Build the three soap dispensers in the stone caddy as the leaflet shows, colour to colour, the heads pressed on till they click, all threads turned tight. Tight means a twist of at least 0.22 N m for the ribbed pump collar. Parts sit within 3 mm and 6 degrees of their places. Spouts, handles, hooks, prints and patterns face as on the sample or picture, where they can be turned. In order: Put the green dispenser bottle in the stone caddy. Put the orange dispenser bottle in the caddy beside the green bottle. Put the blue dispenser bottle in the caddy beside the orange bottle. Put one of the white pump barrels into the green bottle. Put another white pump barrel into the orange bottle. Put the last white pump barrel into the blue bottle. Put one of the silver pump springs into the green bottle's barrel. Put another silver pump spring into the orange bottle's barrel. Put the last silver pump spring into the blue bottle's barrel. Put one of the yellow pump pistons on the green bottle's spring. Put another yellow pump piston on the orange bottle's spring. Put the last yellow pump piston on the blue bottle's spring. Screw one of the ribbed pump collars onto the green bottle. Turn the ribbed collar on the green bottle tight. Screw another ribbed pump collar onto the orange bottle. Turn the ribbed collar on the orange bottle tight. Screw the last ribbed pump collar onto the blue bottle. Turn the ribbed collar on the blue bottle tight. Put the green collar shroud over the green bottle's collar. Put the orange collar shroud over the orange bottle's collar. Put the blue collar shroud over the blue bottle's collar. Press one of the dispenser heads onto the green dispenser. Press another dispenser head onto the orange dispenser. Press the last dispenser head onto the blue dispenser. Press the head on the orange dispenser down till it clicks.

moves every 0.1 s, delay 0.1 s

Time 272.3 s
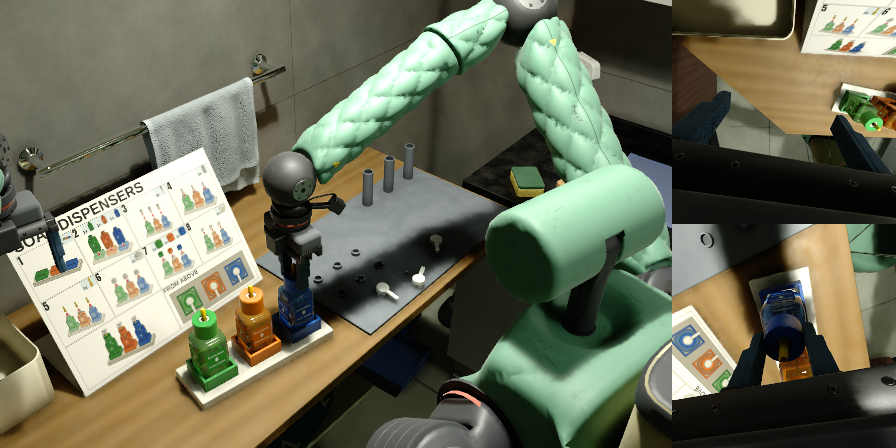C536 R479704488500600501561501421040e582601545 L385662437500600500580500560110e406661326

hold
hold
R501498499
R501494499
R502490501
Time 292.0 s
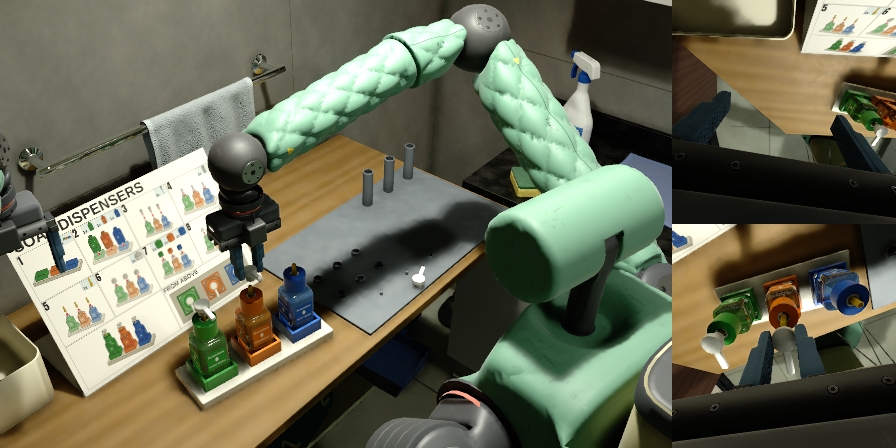C536 R461687474498600502580500560024e564613546 L385662437500600500580500561110e406661326

R501498501508499506500
R500499501509499507500
R500498501509498507500
R501498501507498505500
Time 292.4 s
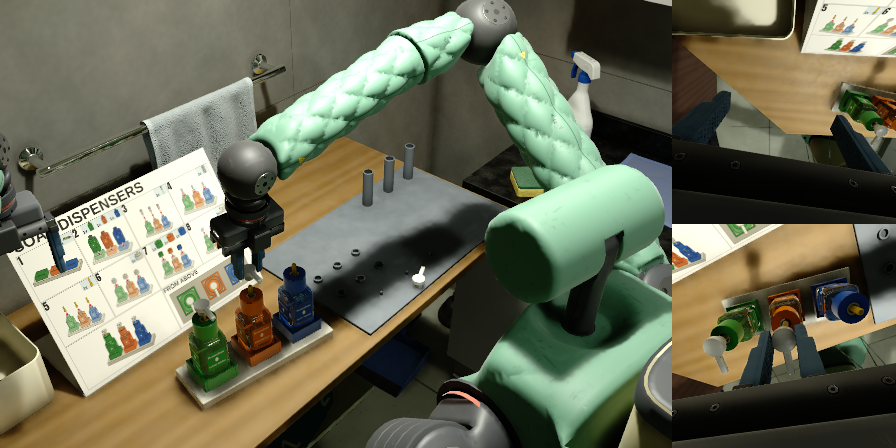C536 R460687474488598516579500562024e565607542 L385662437500600500580500560110e406661326

R501498500503500503500
hold
hold
hold
hold
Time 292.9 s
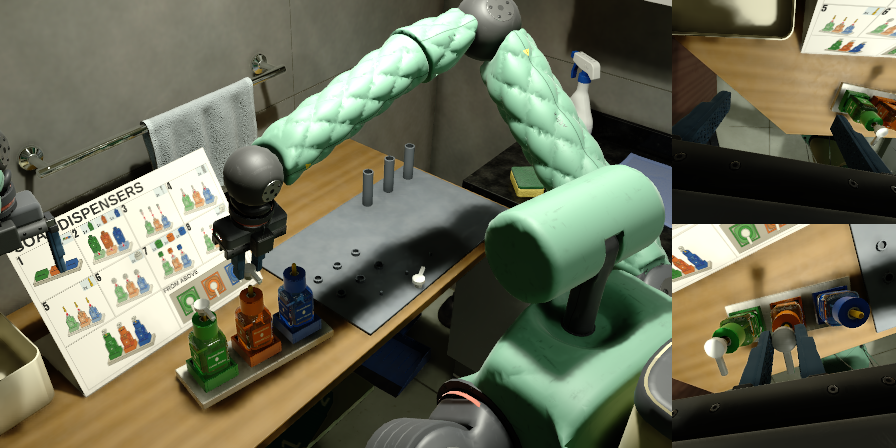C536 R460687475486598517579500561024e566606541 L385662437500600500580500560110e406661326

hold
hold
R502499500e495500497
Re495500497
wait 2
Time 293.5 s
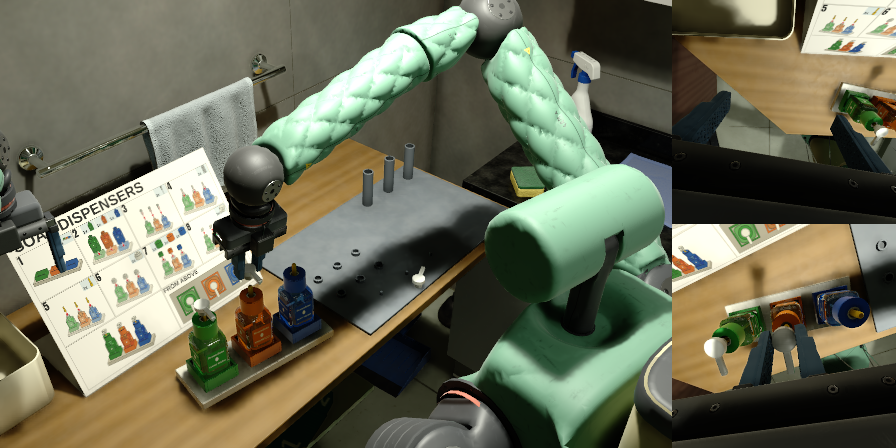C536 R460687474486598517579500561024e566605540 L385662437500600500580500560110e406661326

R502499500
R502501500
R502506500
R501510500501500500500
R501511500
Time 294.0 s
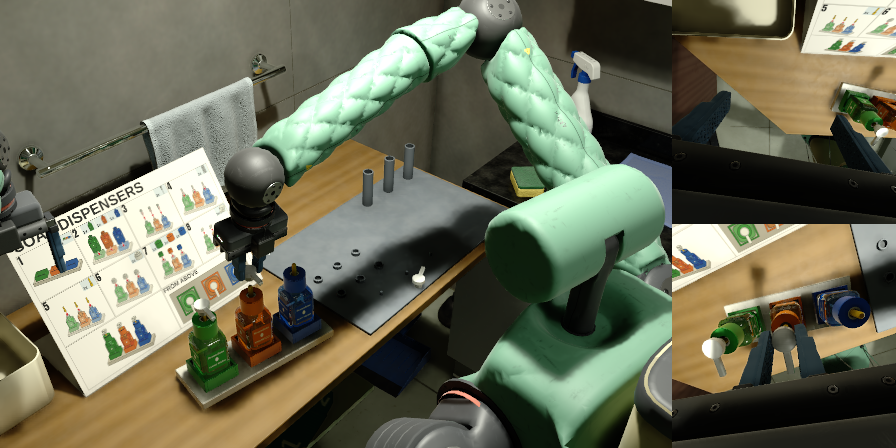C536 R461689475486598517579500561024e565606540 L385662437500600500580500560110e406661326

R501510500
R501508500
R501510500
R501512500
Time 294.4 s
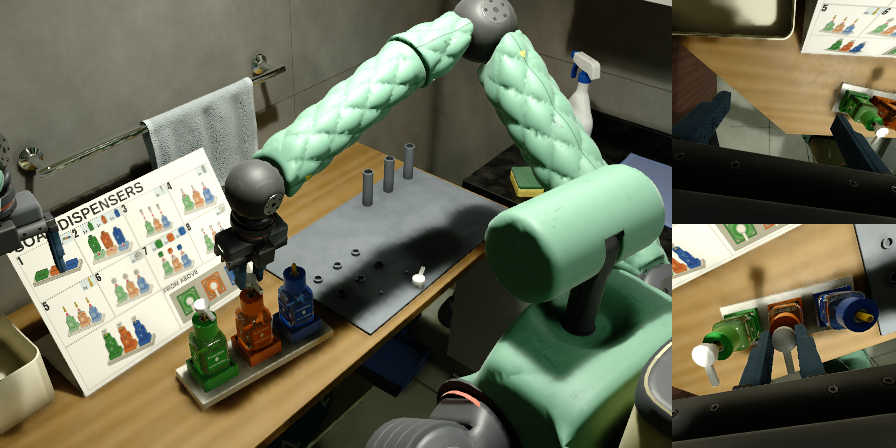C536 R460693475486597518579500561024e564607541 L385661437500600500580500560110e406661326

R501514500
R501514501
R501514501
R501514501
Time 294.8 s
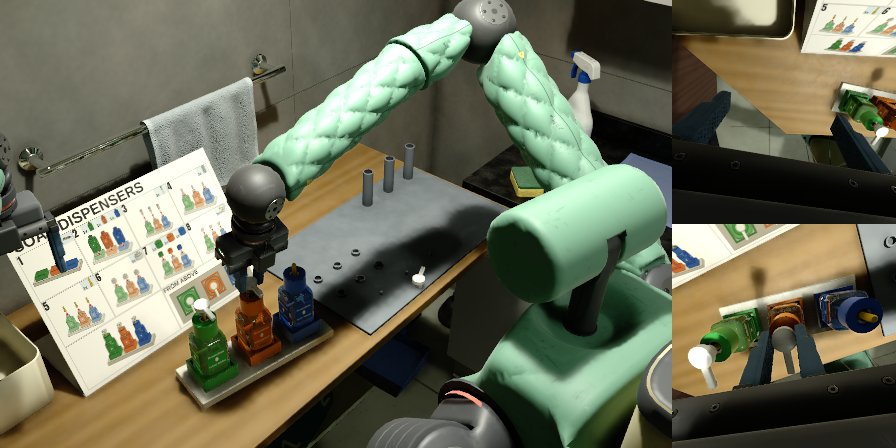C536 R460694474486597518579500561024e563607541 L385661437500600500580500560110e406661326

R501512501
R501507501
R502503501
R502499500
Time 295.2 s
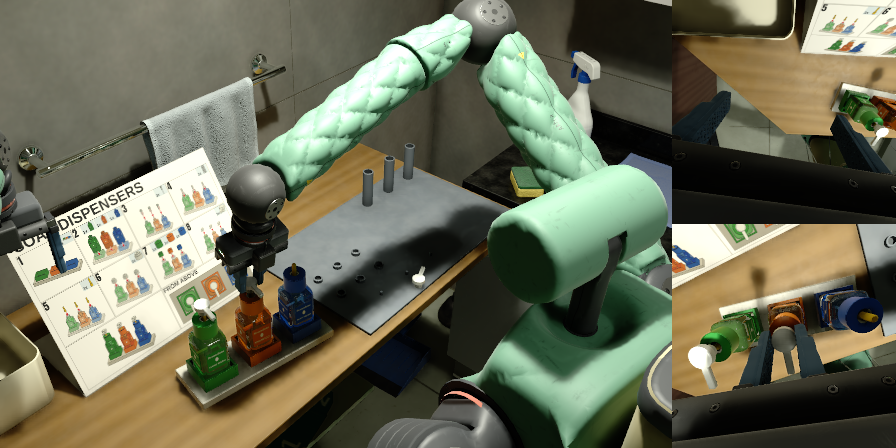C536 R460694474486597518579500561024e564608541 L385662437500600500580500560110e406661326

R502498500e497501498
hold
R503498499
hold
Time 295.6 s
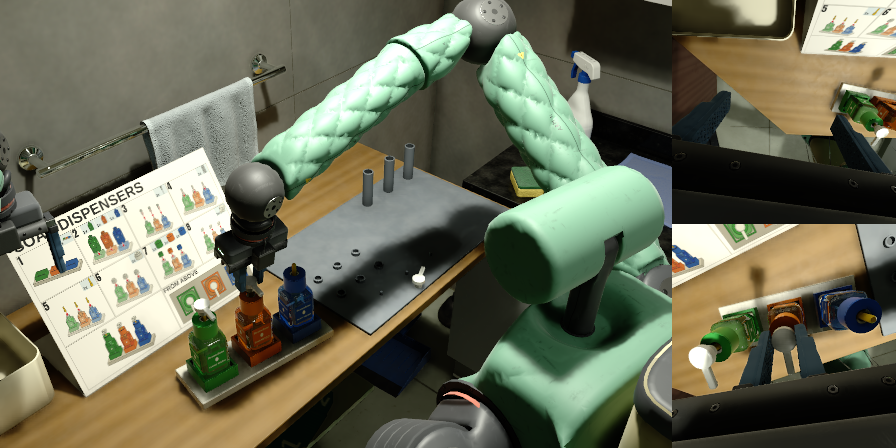C536 R460694474486597518579500561024e564607540 L385662437500600500580500560110e406661326

hold
R501499500500500500522
hold
hold
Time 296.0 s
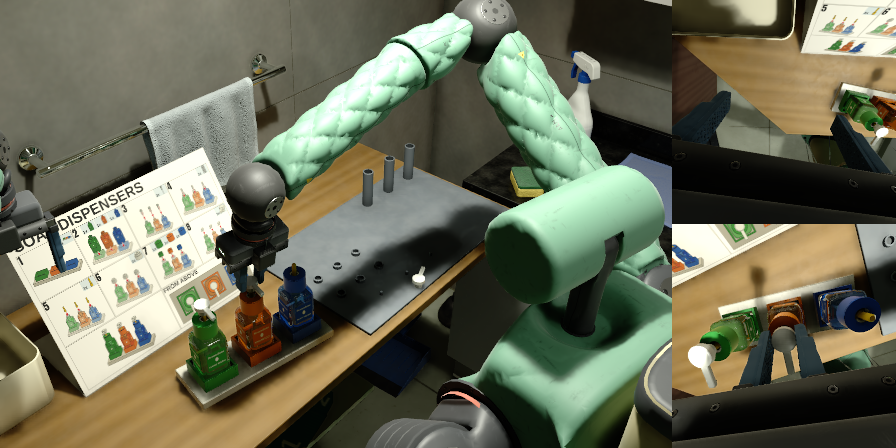C536 R461694474486597518579500561024e564607540 L385661437500600500580500560110e406661326

hold
hold
R502494500
R502487500
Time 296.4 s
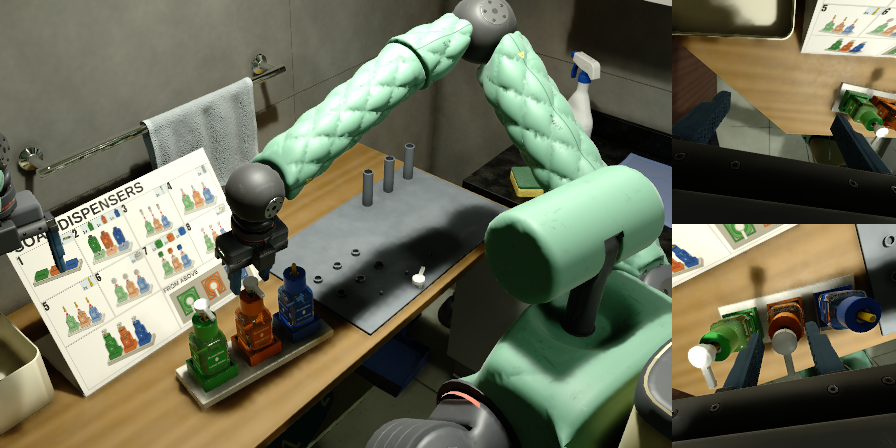C536 R461694474487597518579500561046e564607540 L385661437500600500580500560110e406661326

R509479504499503500500
R520473511498507501500
R535481520496511501500e533495515
R547495526495516500500e542498522
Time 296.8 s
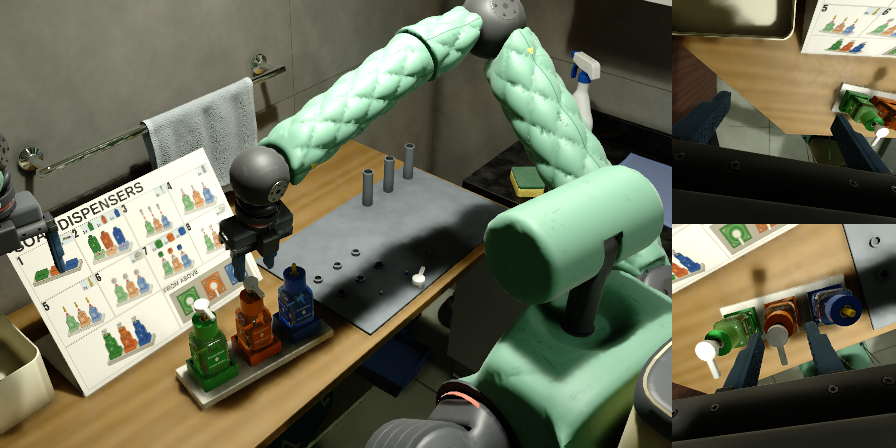C536 R468685479487598516584502554046e575604544 L385662437500600500580500560110e406661326

R552508529494518500500e544504524
R551515529495518500500e543508524
R552518530495519499500e545510524
R552519529495519499500e546512522
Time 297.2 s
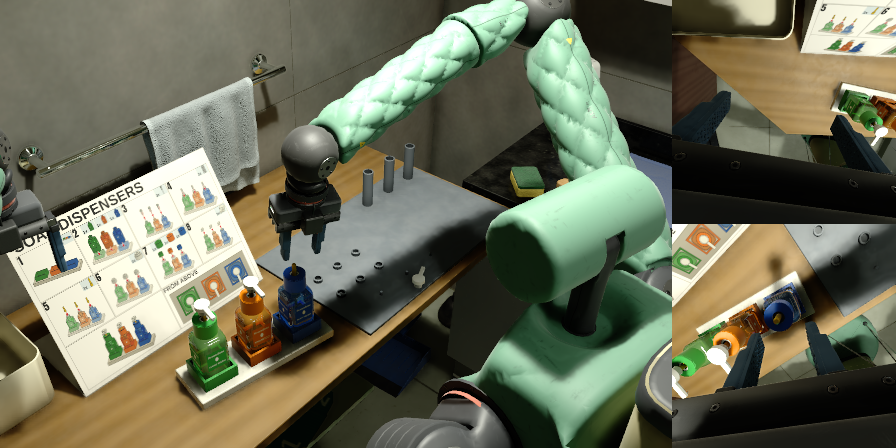C536 R488690490490599512595506532046e597605554 L385661437500600500580500560110e406661326

R551518528496518499500e546513520
R551518529496518499500e548515519
R551518529496518498500e548516517
R551520529496518498500e549518515
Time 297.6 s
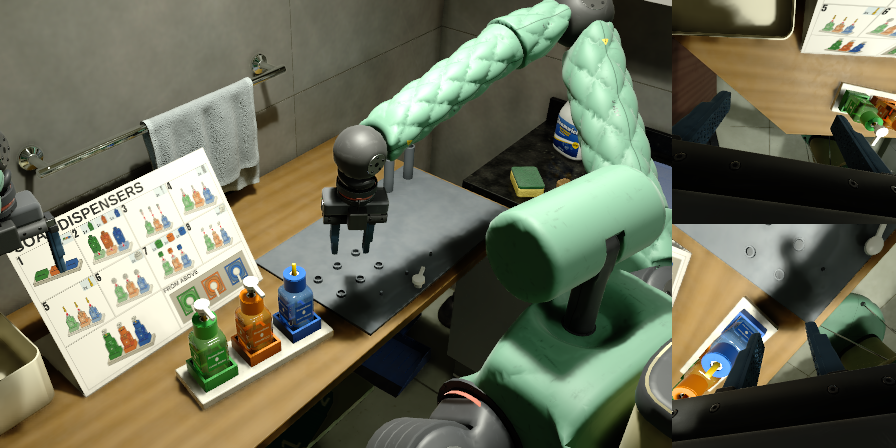C536 R512699504494600507600505501046e621611562 L385661437500600500580500561110e406661326

R550522528496518498500e549521513
R548525527496517498500e547523512
R544530525497516498500
R538535521498514498500
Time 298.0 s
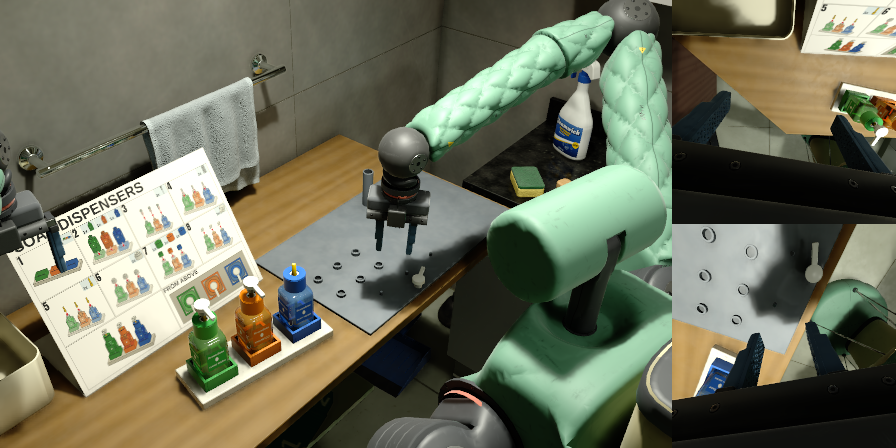C536 R530709515497600502597503478046e643620567 L385661437500600500580500561110e406661326

R526536514499509498500e515522510
R514534508499505499500e501516509
R506525503
R503517501
